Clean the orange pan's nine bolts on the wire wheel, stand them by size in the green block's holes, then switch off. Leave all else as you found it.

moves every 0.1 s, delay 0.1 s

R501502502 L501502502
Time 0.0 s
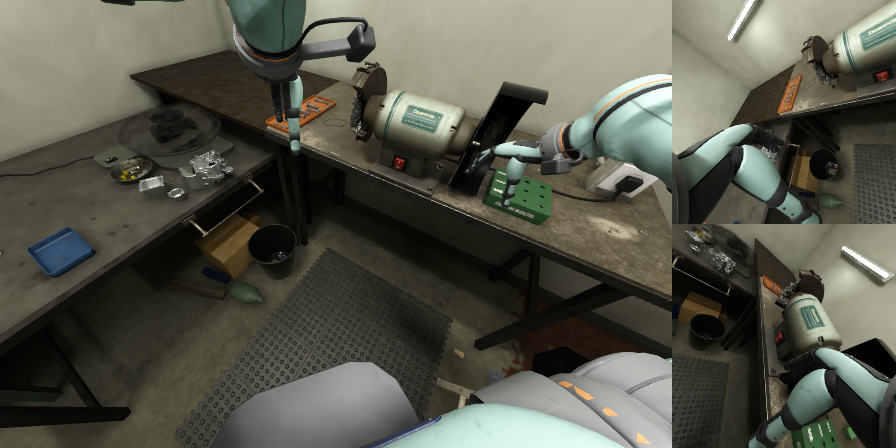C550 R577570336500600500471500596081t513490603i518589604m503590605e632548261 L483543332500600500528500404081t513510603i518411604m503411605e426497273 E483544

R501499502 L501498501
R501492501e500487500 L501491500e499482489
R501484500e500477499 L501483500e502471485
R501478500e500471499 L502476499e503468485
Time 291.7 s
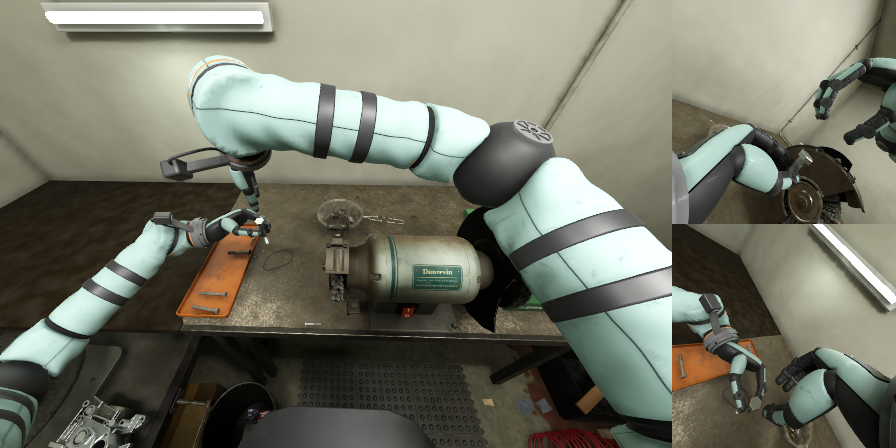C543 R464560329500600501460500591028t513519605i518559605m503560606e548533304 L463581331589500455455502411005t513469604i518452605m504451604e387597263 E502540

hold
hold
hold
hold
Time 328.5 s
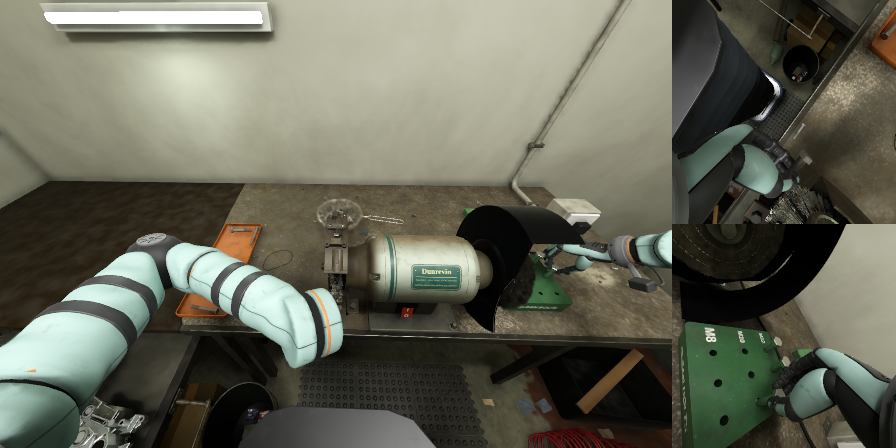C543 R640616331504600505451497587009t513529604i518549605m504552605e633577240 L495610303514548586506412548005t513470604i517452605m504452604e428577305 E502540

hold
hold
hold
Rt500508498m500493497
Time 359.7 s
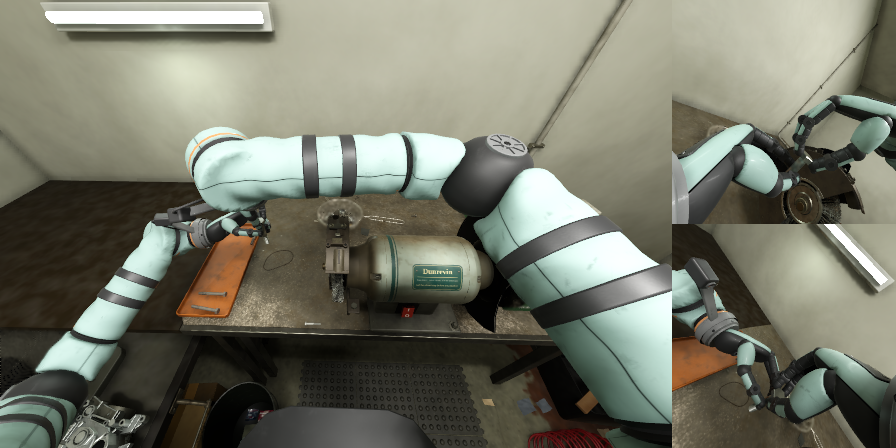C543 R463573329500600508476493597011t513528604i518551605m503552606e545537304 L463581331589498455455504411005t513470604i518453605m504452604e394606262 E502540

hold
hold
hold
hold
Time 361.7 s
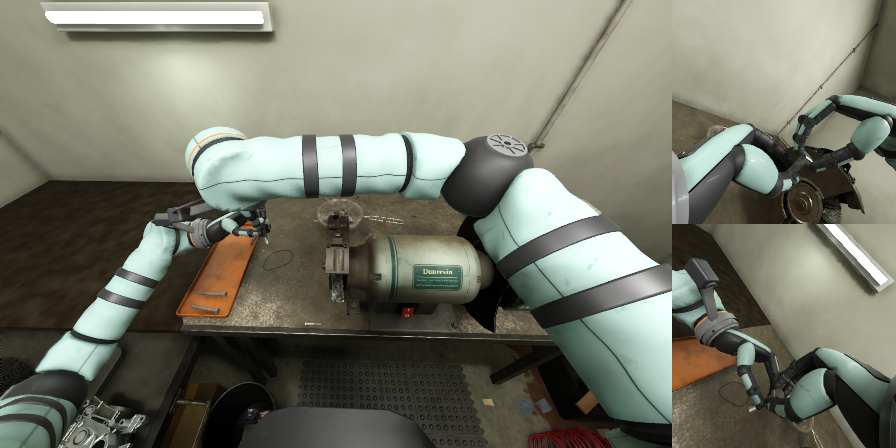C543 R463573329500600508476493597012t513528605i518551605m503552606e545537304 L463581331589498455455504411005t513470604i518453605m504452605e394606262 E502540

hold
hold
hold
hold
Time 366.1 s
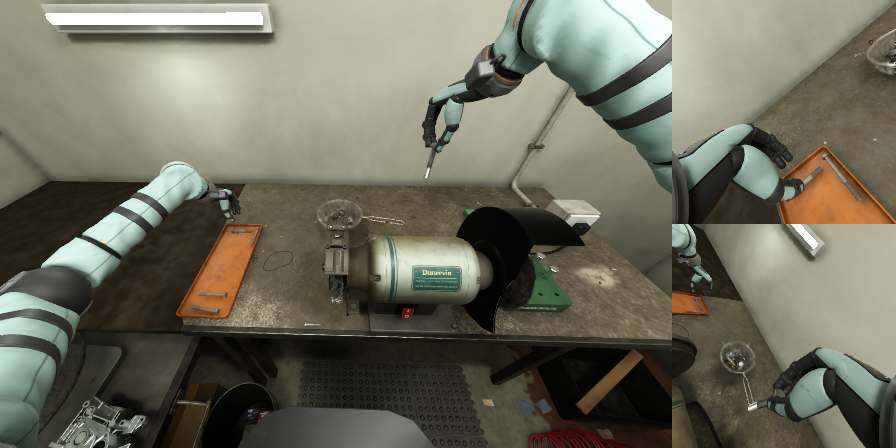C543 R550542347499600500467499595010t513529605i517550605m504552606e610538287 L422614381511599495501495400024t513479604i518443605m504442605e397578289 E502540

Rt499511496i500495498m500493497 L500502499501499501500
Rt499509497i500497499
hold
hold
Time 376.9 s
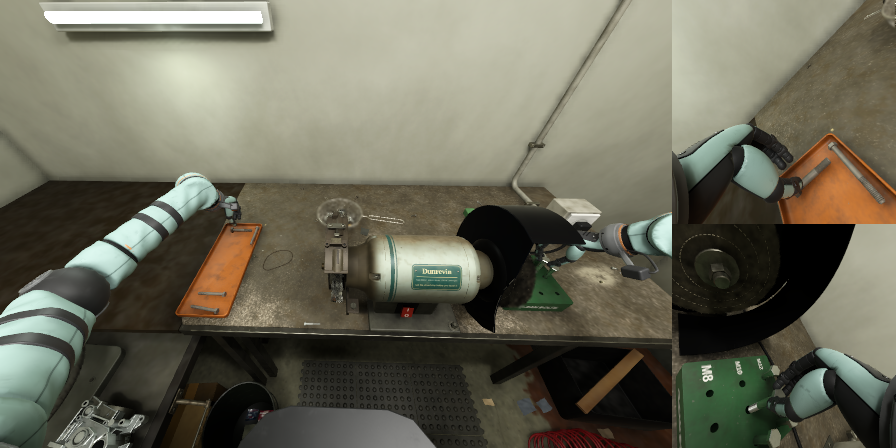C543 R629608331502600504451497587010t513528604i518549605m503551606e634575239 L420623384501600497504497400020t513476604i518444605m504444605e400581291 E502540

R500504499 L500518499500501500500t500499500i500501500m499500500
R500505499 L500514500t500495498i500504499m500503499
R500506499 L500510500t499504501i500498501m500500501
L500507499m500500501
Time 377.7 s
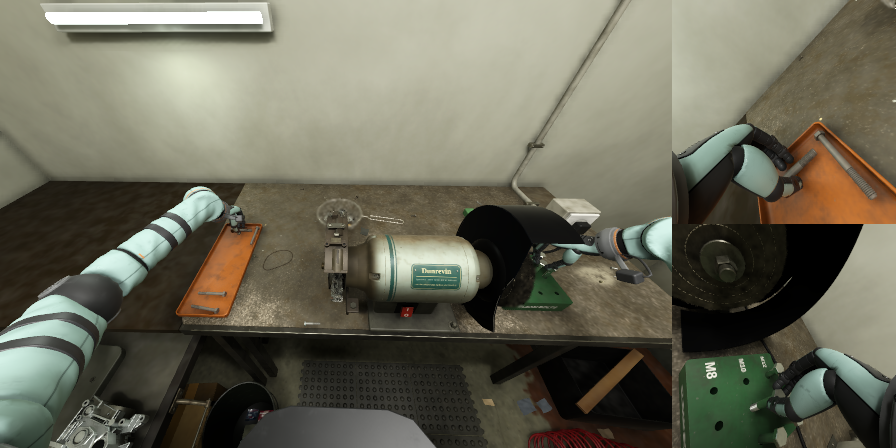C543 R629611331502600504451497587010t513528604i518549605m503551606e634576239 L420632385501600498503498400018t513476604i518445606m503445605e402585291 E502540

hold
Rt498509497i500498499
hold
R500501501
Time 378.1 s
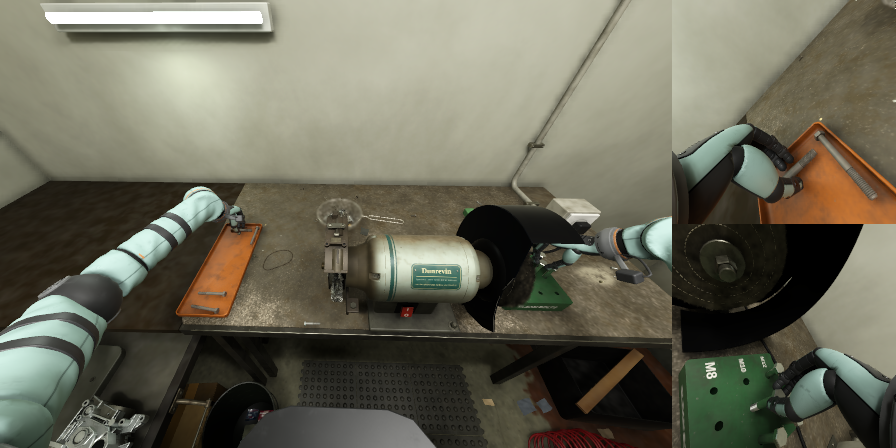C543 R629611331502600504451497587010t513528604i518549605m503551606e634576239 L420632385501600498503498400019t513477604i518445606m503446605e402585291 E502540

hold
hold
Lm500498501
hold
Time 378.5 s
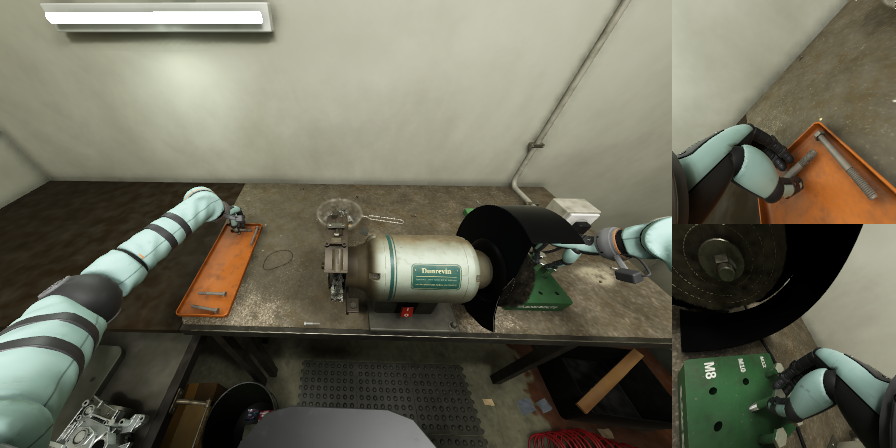C543 R629611332502600504451497587010t512528604i518549605m503552606e634576239 L420632385501600498503498400019t513477604i518445606m503446605e402585291 E502540

hold
hold
Lt500499500i500503500m500501501
L499505499t500496501i500506500m500504501
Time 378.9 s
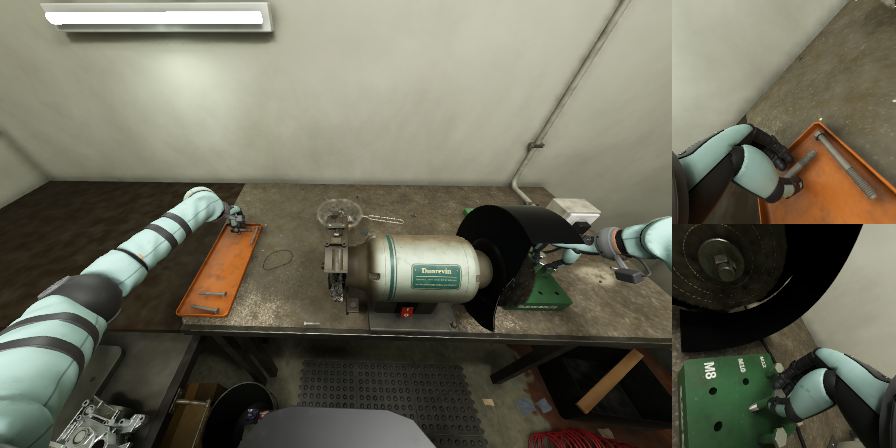C543 R629611332502600504451497587010t512528604i518549605m503552606e634576240 L420632385501600498503498400019t513477604i518445606m503445605e402585291 E502540

Lt500496500m500505500
Lt500496500i500506500m500506500
Lt500494500i500506500m500505500
L500502499i500507500m500505500
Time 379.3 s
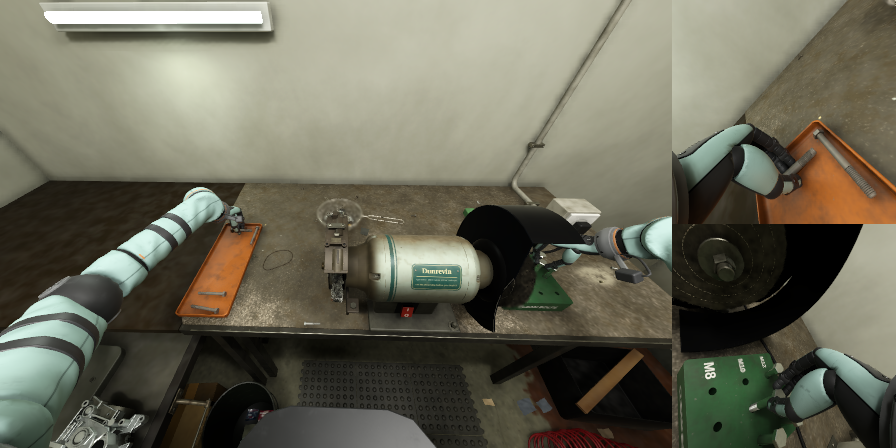C543 R629611332502600504451497587010t512528604i518549605m503552606e634576239 L420633384501600498503498400010t513473605i518451606m503451605e402585291 E502540

Lt500501500i500505500
L500502499t500494497i499506497m500502498
L500501499t501487495i499509496m500503498
L500499499t502481493i499510495m500504498
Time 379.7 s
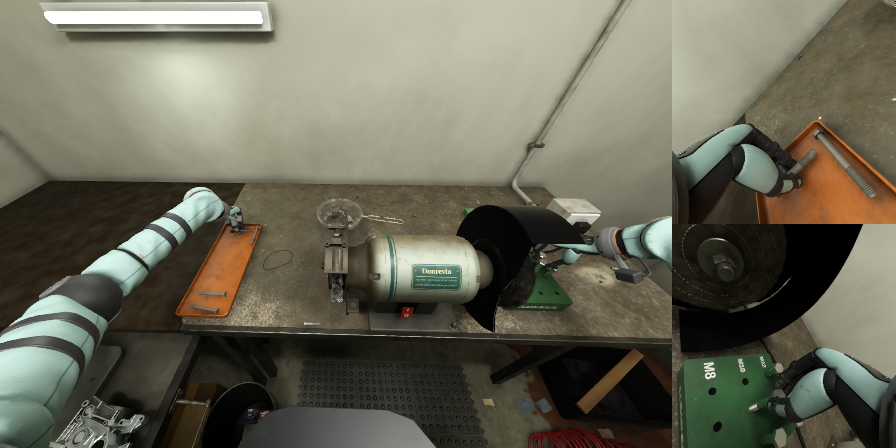C543 R629611332502600504451497587010t512528604i518549605m503552606e634576239 L420633384501600497503497400007t513473605i518454606m503454606e402585291 E502540

L500494499
L500488499m501505498
L500483500i499511495
L500482500
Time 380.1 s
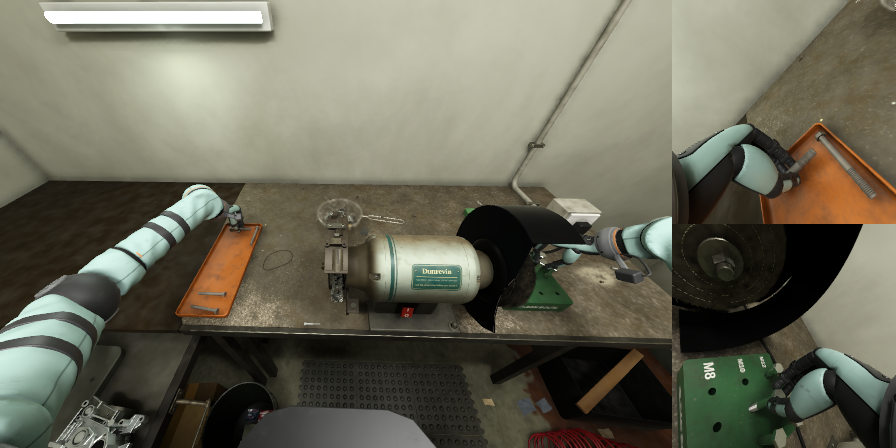C543 R629611332502600504451497587010t512528604i518549605m503552606e634576239 L420630384501600497503497400005t512471604i518454606m503453606e401584291 E502540

L500485500
Rt500509498 L500490499
hold
L500499499
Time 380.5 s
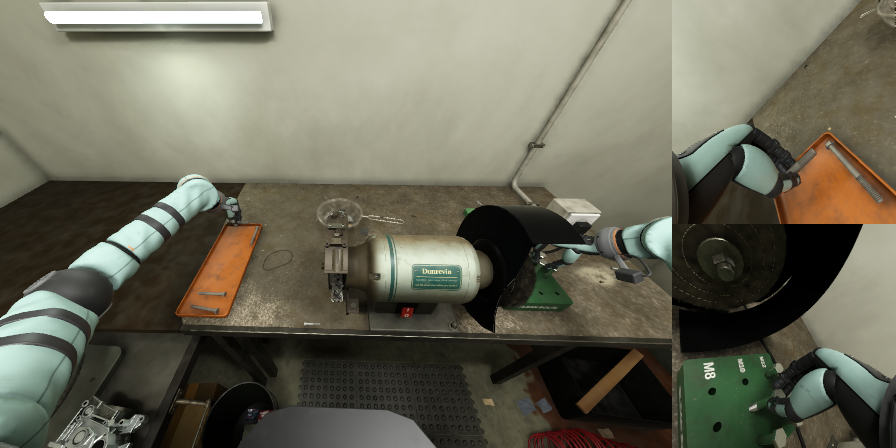C543 R629611332502600504451497587010t512528604i518549605m503551606e634576239 L420623384501600497503497400005t512471604i518455605m504453606e400581291 E502540

hold
hold
L500501500
hold
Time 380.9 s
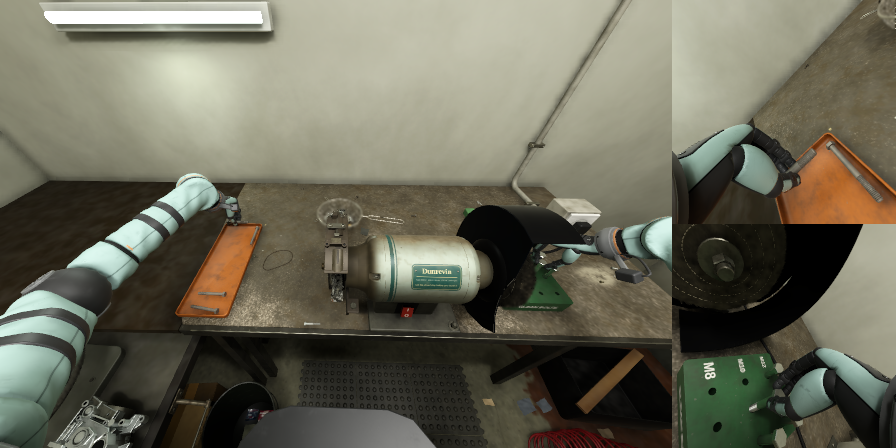C543 R629611332502600504451497587010t513528605i518550605m503551606e634576239 L420623384501600497503497400005t512471604i518455605m504453606e400581291 E502540

hold
hold
hold
hold
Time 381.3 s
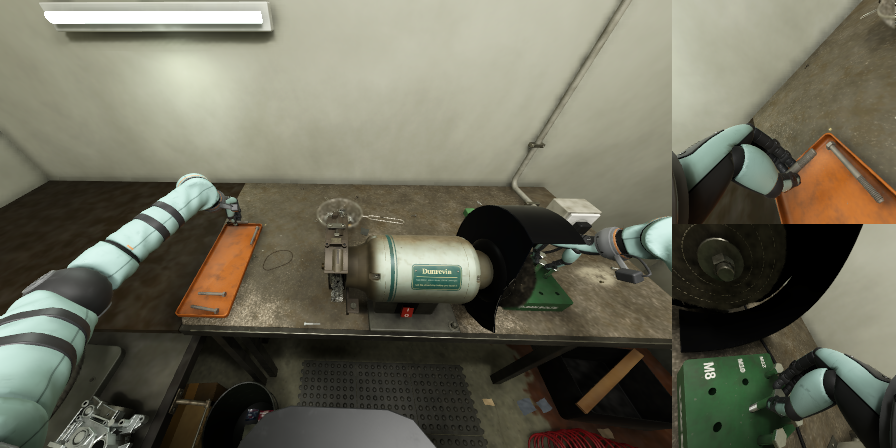C543 R629611332502600504451497587010t513528605i518550605m503551606e634576239 L420623384501600497503497400005t512471604i518455605m504453606e400581291 E502540

hold
hold
hold
hold
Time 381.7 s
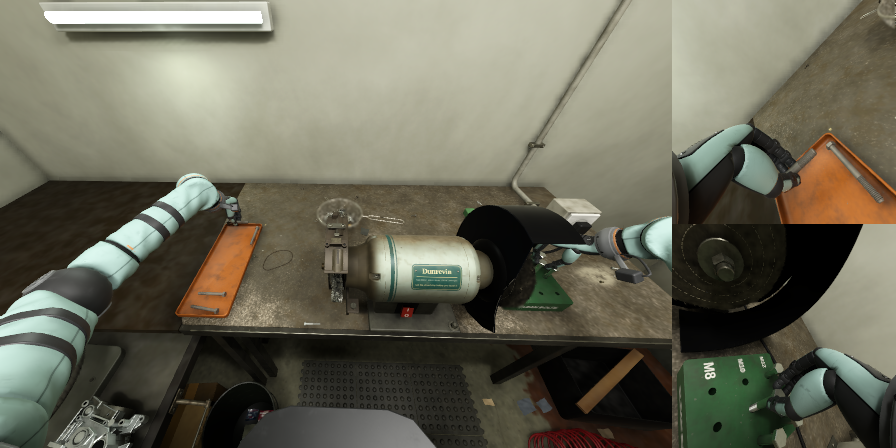C543 R629611332502600504451497587010t513528605i518550605m503551606e634576239 L420623384501600497503497400005t512471604i518455605m504453606e400581291 E502540

Lt504483494m500506497
hold
hold
hold
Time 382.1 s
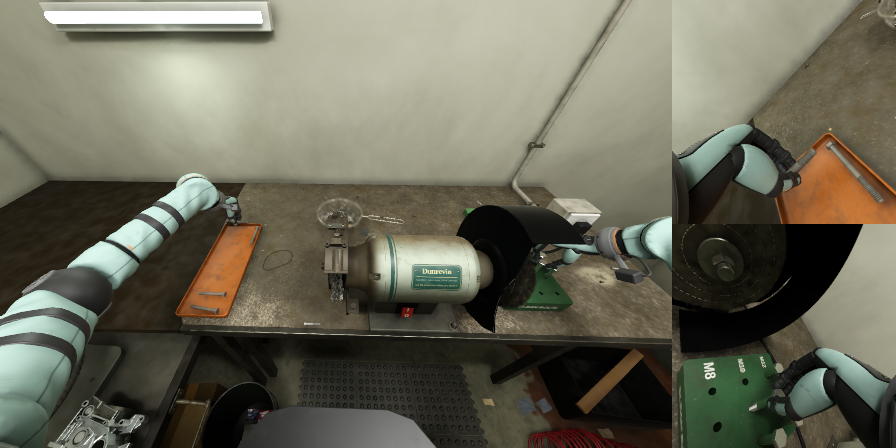C543 R629611332502600504451497587010t513528605i518550605m503551606e634576239 L420623384501600497503497400005t513471604i518454605m504454605e400581291 E502540

hold
hold
hold
hold
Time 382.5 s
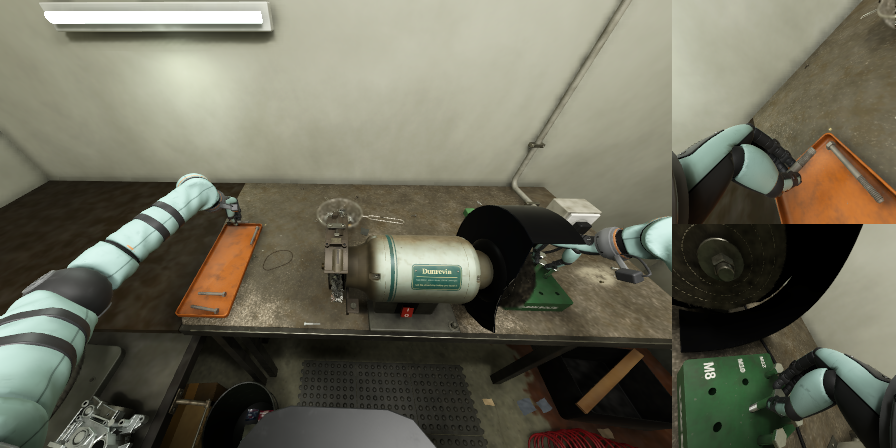C543 R629611332502600504451497587010t513528605i518550605m503551606e634576239 L420623384501600497503497400005t514471604i518454605m504454605e400581291 E502540

hold
hold
hold
hold
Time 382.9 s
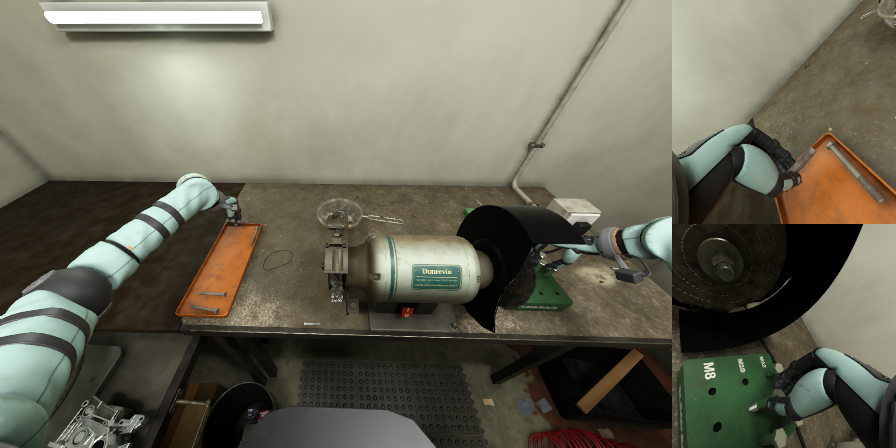C543 R629611332502600504451497587010t513528605i518550605m503551606e634576239 L420623384501600497503497400005t514471604i518454605m504454605e400581291 E502540

hold
hold
hold
Lt501483494
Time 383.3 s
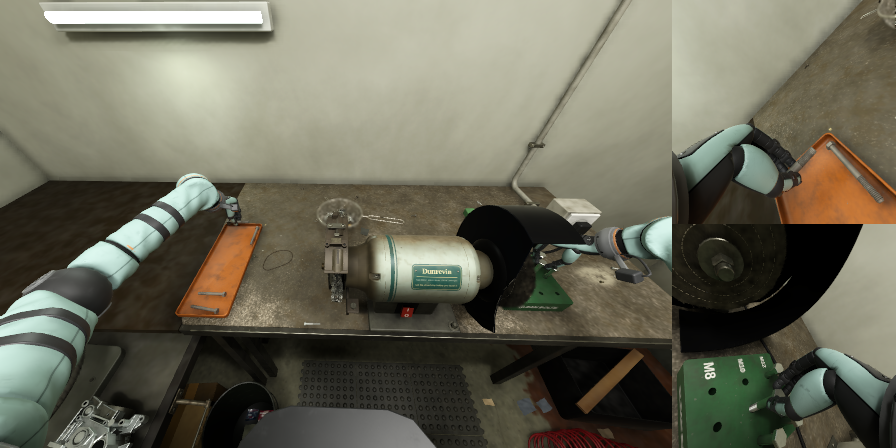C543 R629611332502600504451497587010t513528605i518550605m503551606e634576239 L420623384501600497503497400005t514471604i518454605m504454605e400581291 E502540

hold
hold
hold
hold
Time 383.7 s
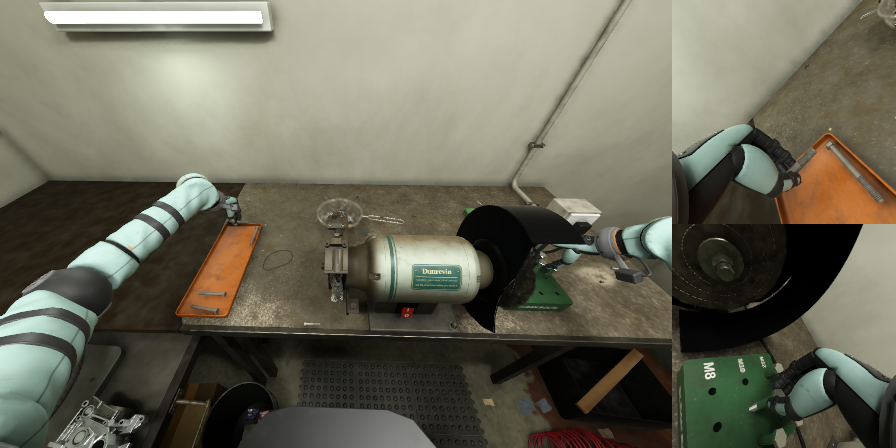C543 R629611332502600504451497587010t513528605i518550605m503551606e634576239 L420623384501600497503497400005t513471604i518454605m504454605e400581291 E502540

hold
hold
R500504499 L504499492502498501500
R500507498501500501500 L509498484504496503500
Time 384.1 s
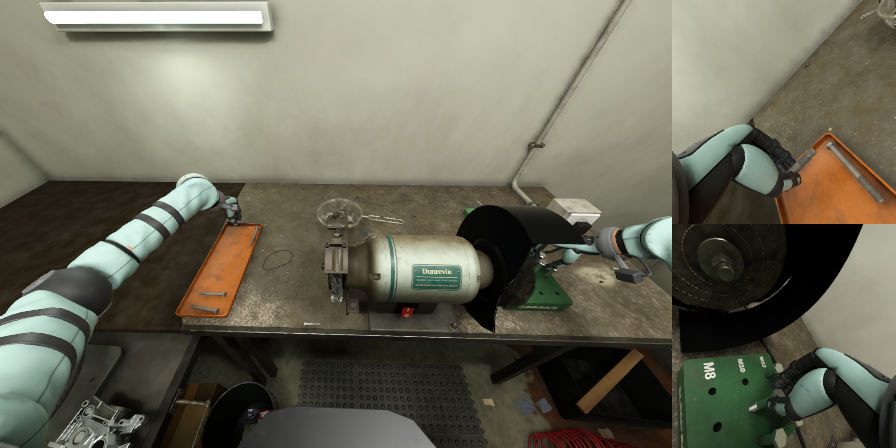C543 R629611332502600504451497587010t513528605i518550605m503551606e634576239 L420623384501600497503497400005t513471604i518454605m504454605e400581291 E502540

R501509498 L515497472507493506500
R501510498 L521495461509491509500
R501509499 L526494452512489511500
R500506499 L530494446513487512500
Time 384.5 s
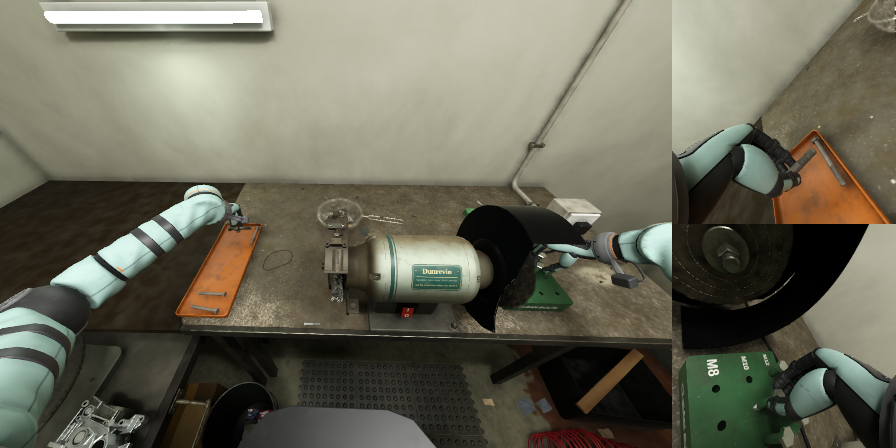C543 R629614331501600505451496587010t513528605i518550605m503551606e633578238 L426621373492599507512508401005t513471604i518454605m504454605e393584283 E502540

R500503499 L532494444514486512500
R501502499501500500500 L531493446514486513500
L532494446514487512500
L532494448515489511500
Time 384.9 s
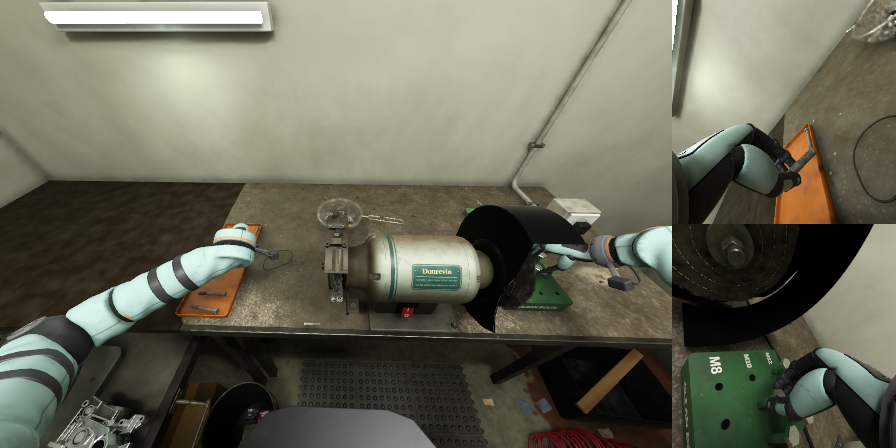C543 R629616331501600505451496587010t513528605i518550605m503551606e633579238 L439618350472593524528532409005t513471604i518454605m504454605e396596277 E502540

L533495451515495508500
L534496455514501505500e531534477
L535498460514509501500e517521480
L536499464514516499500e501506490
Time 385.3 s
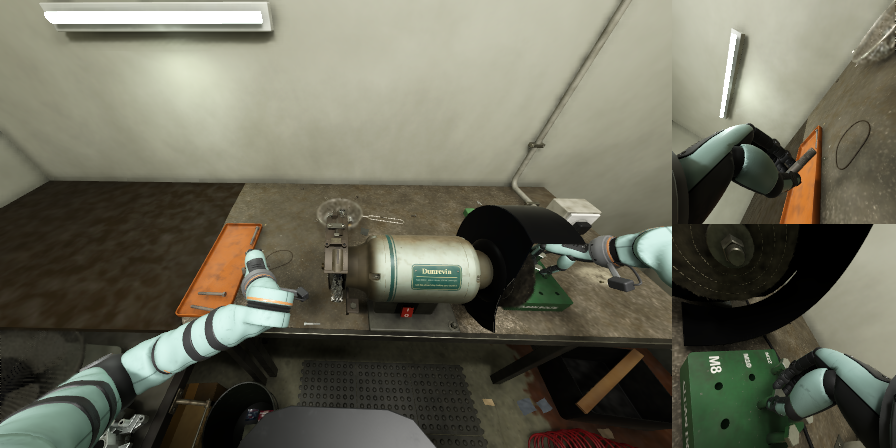C543 R629616331501600505451496587010t513528605i518550605m503551606e633579238 L453614329460582542529555422005t513471604i518454605m504454605e410614268 E502540

Rt498509497 L536500467514520497500e493495502
L537500468513522496500e492490510
L537501468513522496500e496489515
L536500469513521496500
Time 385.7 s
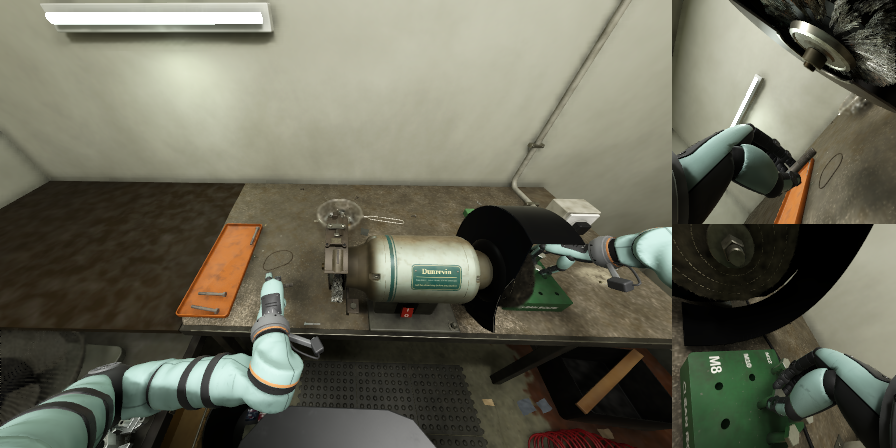C543 R629616331501600505451496587010t513528605i518550605m503551606e633580238 L469613315479571567512570430005t513471604i518454605m504454605e408614267 E502540

L533497472512519497500
L530495477509516498500
L528495484506510499500e519500515
L525496492504505499500e523503512
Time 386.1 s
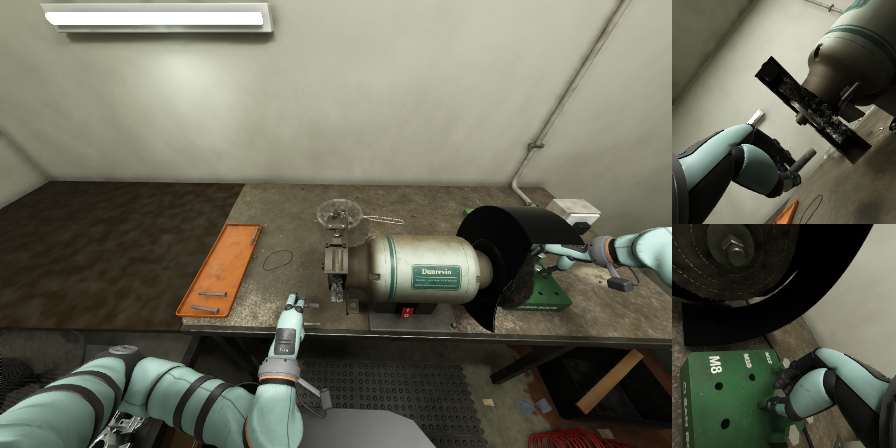C543 R629616331501600505451496587010t513528605i518550605m503552606e633580239 L484610303503558581498581442005t513471604i518454605m504454605e410612273 E502540

L520498498501503500500e519504508
L514499501e515503506
L507499502500500500500e509501505
L503500501
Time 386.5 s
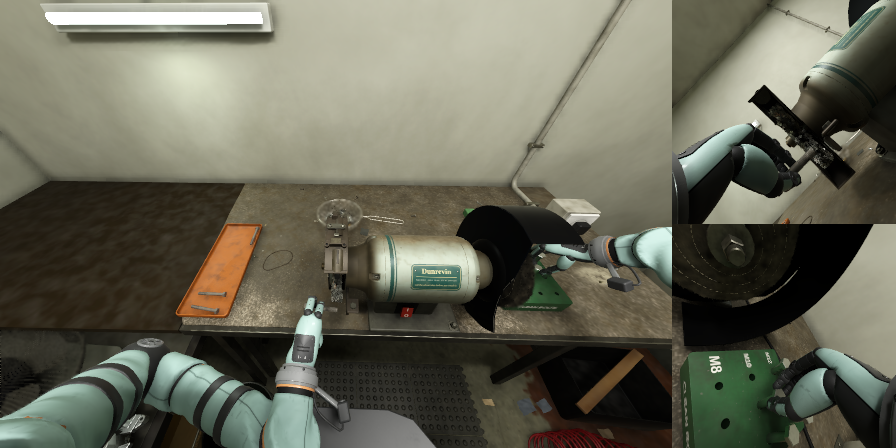C543 R629616331501600505451496587010t513528605i518550605m503552606e633580239 L493609302508556582495583444005t513471604i518454605m504454605e418613276 E502540

L501501500
hold
hold
hold
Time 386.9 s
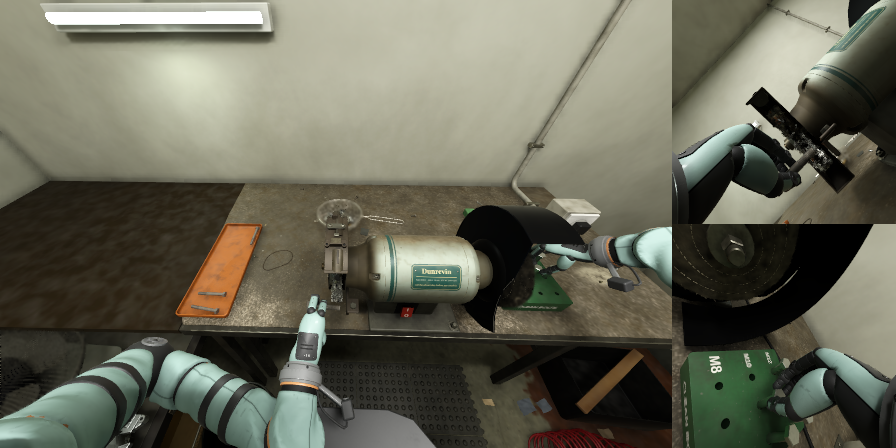C543 R629616331501600505451496587010t513528605i518550605m503552606e633580239 L494608302508556583495583444005t513471604i518454605m504454605e419614276 E502540

hold
L500502500
hold
hold
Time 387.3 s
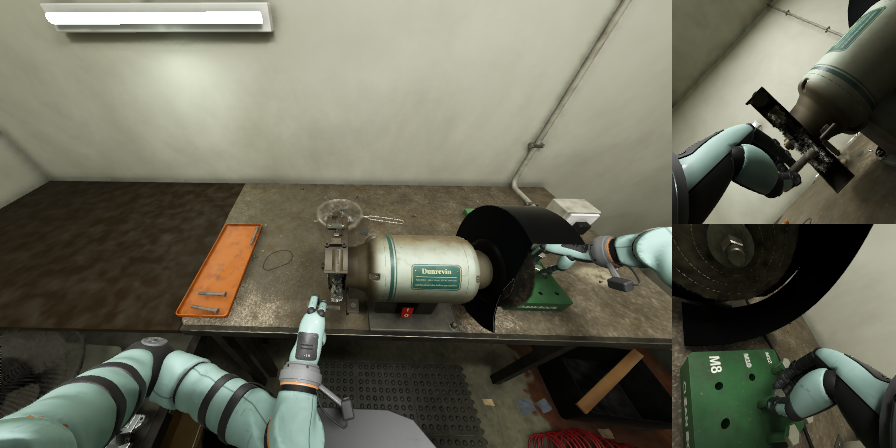C543 R629616331501600505451496587010t513528605i518550605m503552606e633580239 L494608302508556583495583444005t513471604i518454605m504454605e418613276 E502540

Lt503483493i499510496
hold
hold
hold
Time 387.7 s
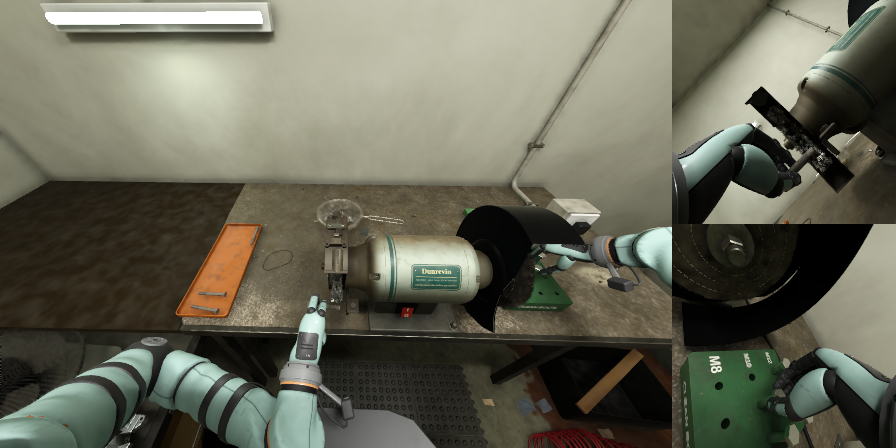C543 R629616331501600505451496587010t513528605i518550605m503552606e633580239 L494608302508556583495583444005t514471604i519454606m504454605e418613276 E502540

Rt500509497
hold
hold
hold
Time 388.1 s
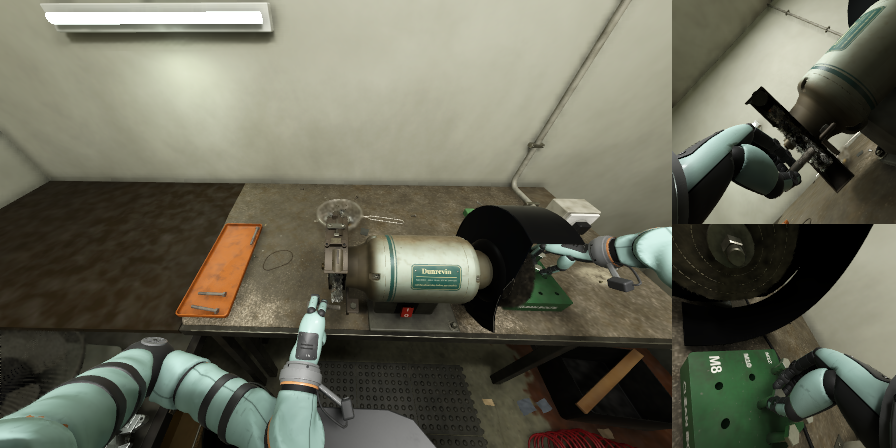C543 R629616331501600505451496587010t513528605i518550605m503551606e633580239 L494609302508556583495583444005t514471604i519454606m504454605e418613276 E502540

hold
hold
hold
hold
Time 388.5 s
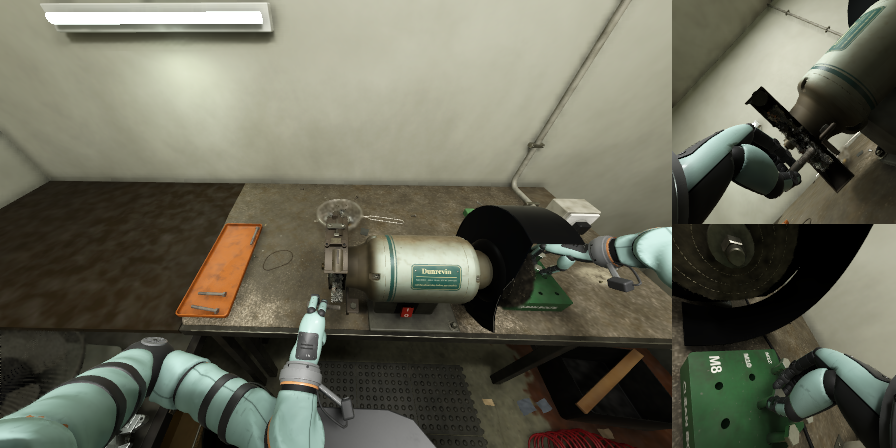C543 R629616331501600505451496587010t513528604i518550605m503551606e633580239 L494608302508556583495583444005t514471604i519454606m504454605e418613276 E502540

hold
hold
hold
hold
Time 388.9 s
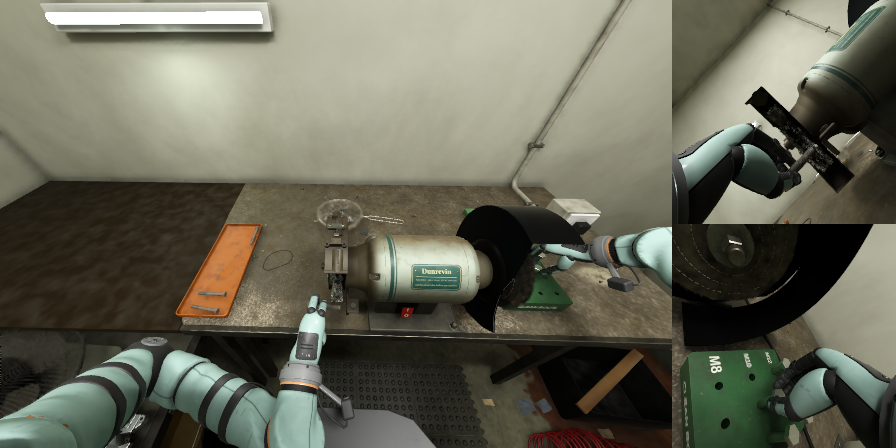C543 R629616331501600505451496587010t513528604i518550605m503551606e633580239 L494608302508556583495583444005t514471604i519454606m504454605e418613276 E502540

hold
hold
Lt501484494
hold
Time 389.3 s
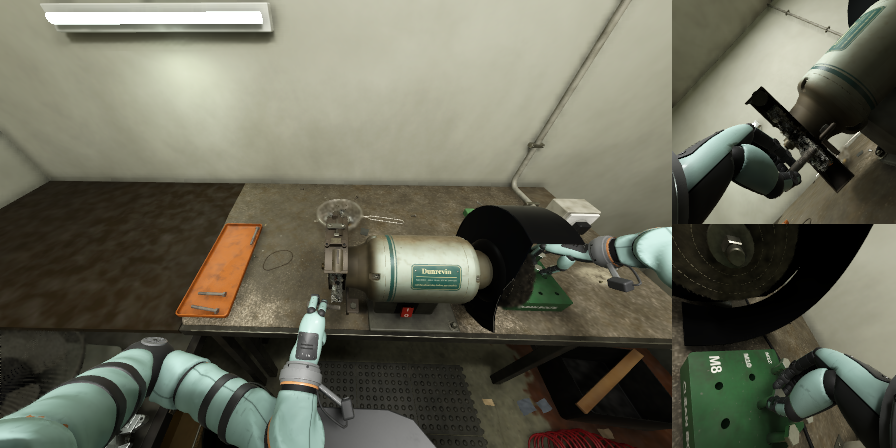C543 R629616331501600505451496587010t513528604i518550605m503551606e633580239 L494608302508556583495583444005t514471604i519454606m504454605e418613276 E502540

hold
hold
hold
hold
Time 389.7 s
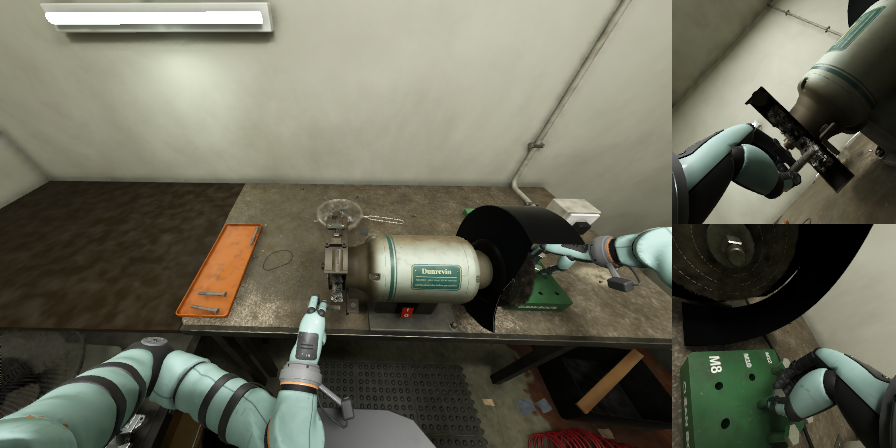C543 R629616331501600505451496587010t513528604i518550605m503551606e633580239 L494608302508556583495583444005t513471604i519454606m504454605e418613276 E502540

hold
hold
hold
Rt499508497 L499500500
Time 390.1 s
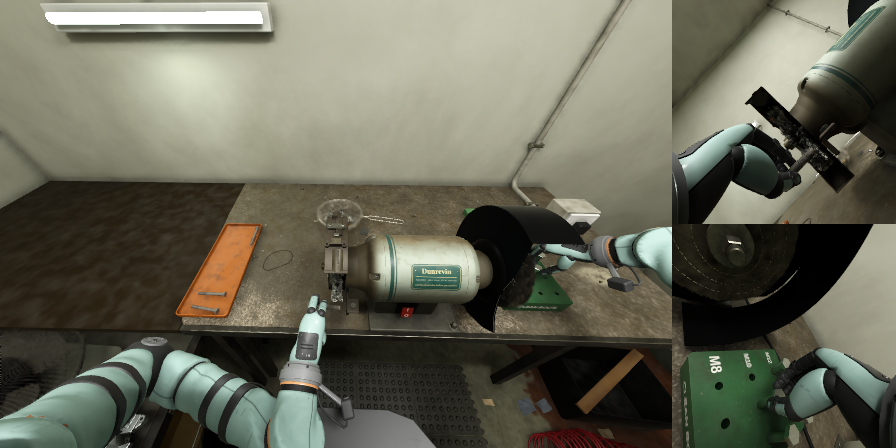C543 R629616331501600505451496587010t513528604i518550605m503551606e633580239 L494609302508556583495583444005t513471604i519454606m504454605e418613276 E502540

Rt499504499i500499500m500497499 L499499502
Rt500499500i500501500m500501500 L499499503500501500500
L499499503
R499498500t500498500i500502500m500502500 L500499502
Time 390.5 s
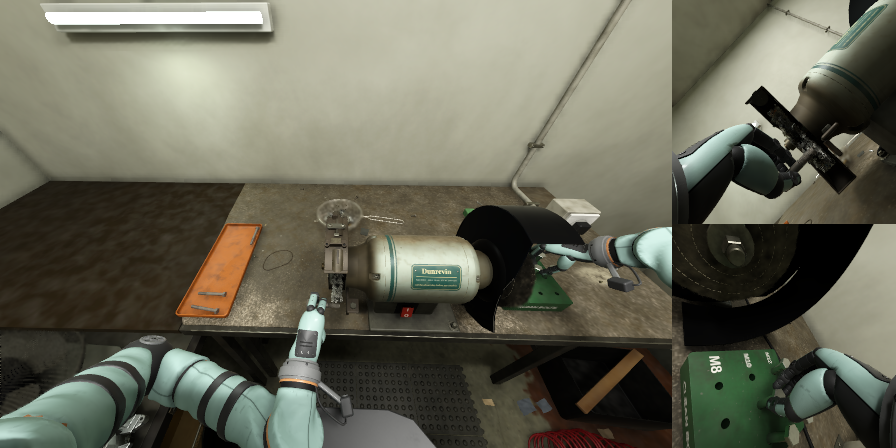C543 R629616331501600505451496587011t513528605i518550605m503552606e633580239 L494608303508556583495583444005t513471604i519454606m504454605e418613277 E502540

R500493500t500498500i500503500m500502500
R500486499t500496500i500504500m500504500
R499479500t500493500i500507501m500506500 L500501500
R499469502
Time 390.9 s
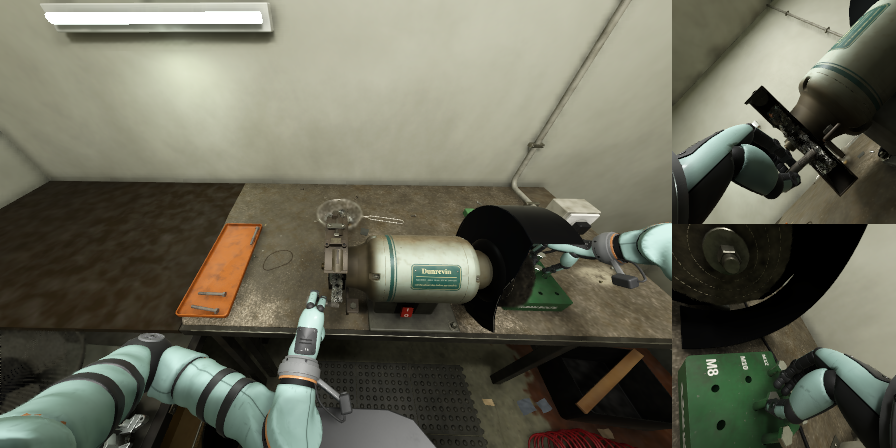C543 R629612331501600505451496587016t513525605i518553605m503555606e633578239 L494607304509556582495583444005t513471604i519455605m504453605e417612277 E502540

R499461503m501503499
R497454505i500502500
R496450508
R493448512499501500500
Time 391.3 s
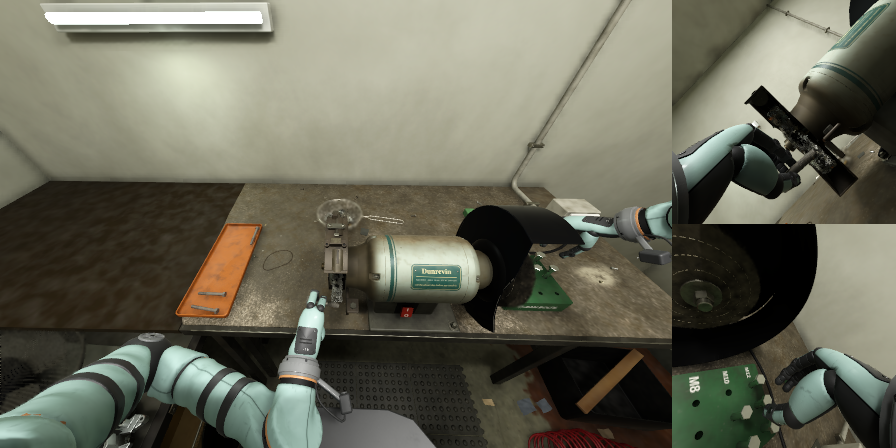C543 R628595333501600505451496587027t513519605i518559606m503559605e635568241 L494607304509556583495583444005t512471604i519455605m504453605e417612277 E502540

R490449515 Lt504483494i498510496
R486450519498502501500
R483452521498503501500
R479455520498503500500
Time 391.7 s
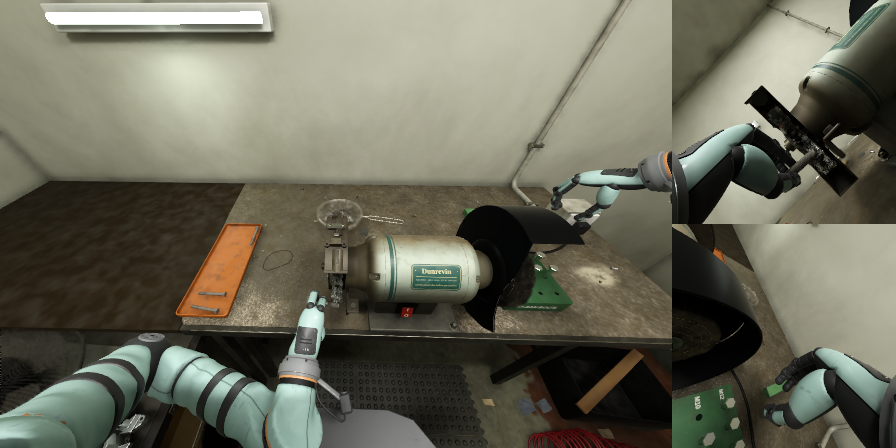C543 R624572340500600503452498588028t513519605i518559606m504560605e634557252 L494607304509556583495583444005t513471604i518455605m504453605e418612277 E502540

R474459516499503500500
R466467508500504500500
R458476500500504500500
R451485492500504500500
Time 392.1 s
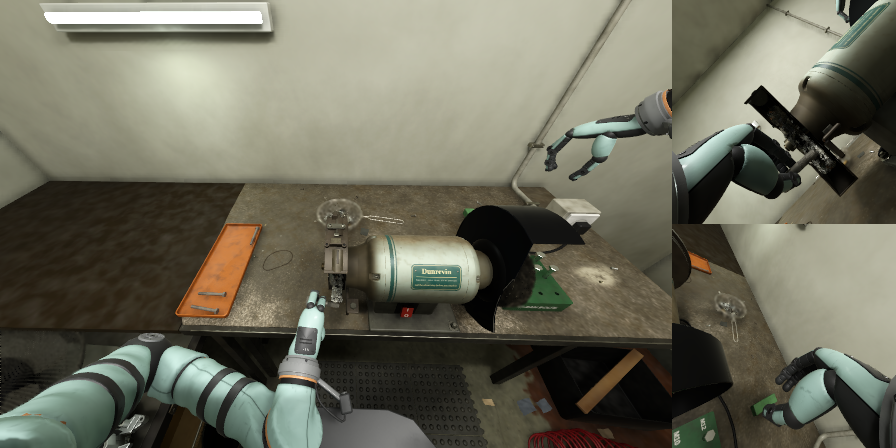C543 R613554347500600500457500590028t513519605i518559606m504560605e629549264 L494608304509556582495583444005t513472604i518455605m504453605e418612277 E502540

R446491487500505501500
R444493485500505501500e495489507
R443493485500505501500e492489512
R443493485500505501500e489487516
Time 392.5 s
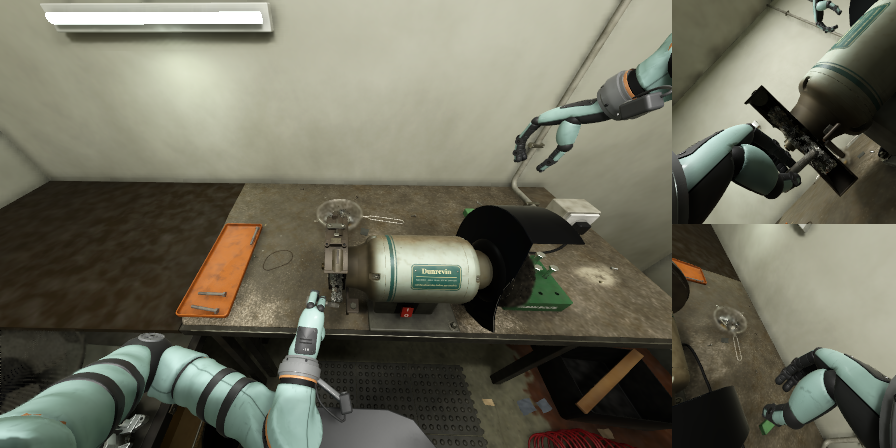C543 R590549343501600500464500593028t513519605i518559606m504560605e627545266 L494607304509556583495583444005t513472604i518455605m504453605e418612277 E502540

R444494485500505501500
R449495486500505501500
R456495488500504501500
R469496491
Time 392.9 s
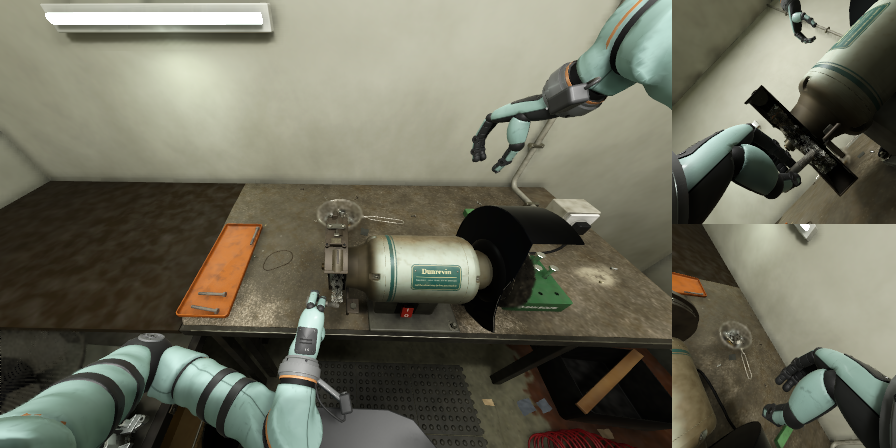C543 R566546337501600500472500596028t513519605i518559606m504560605e622540273 L494608304509556582495583444005t513472604i518455605m504453605e418612277 E502540

R481498494500501501500
R492500497
hold
R500501499500500500500
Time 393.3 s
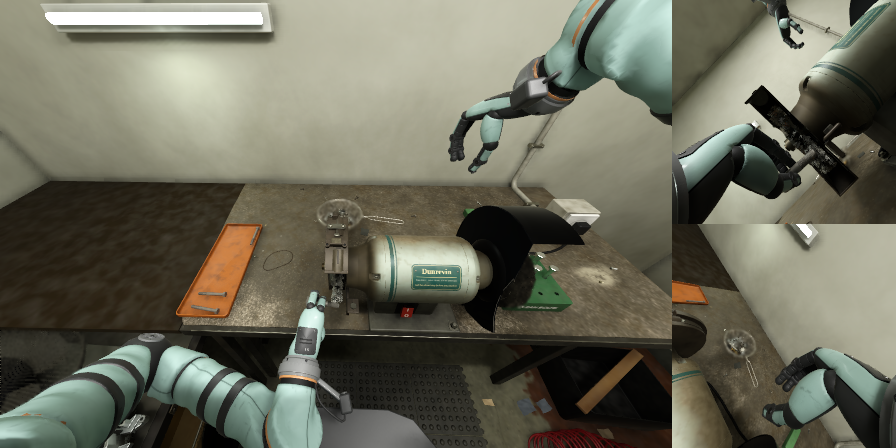C543 R556544334500600500474500597028t513519605i518559606m504560605e619536277 L494608304509556582495583444005t513472604i518455605m504453605e418612277 E502540

hold
hold
hold
hold
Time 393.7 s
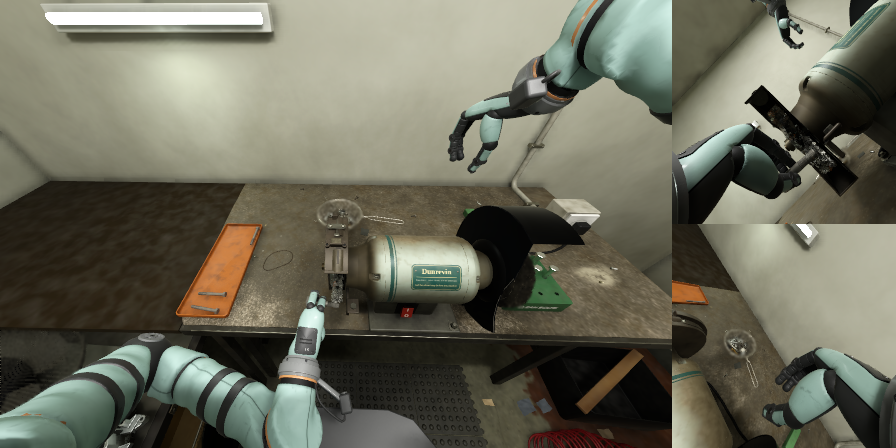C543 R556544334500600500474500597028t513519605i518559606m504560605e619536277 L494608304509556582495583444005t513472604i518455605m504453605e418612277 E502540

R501502499
R501502498
hold
R501501499
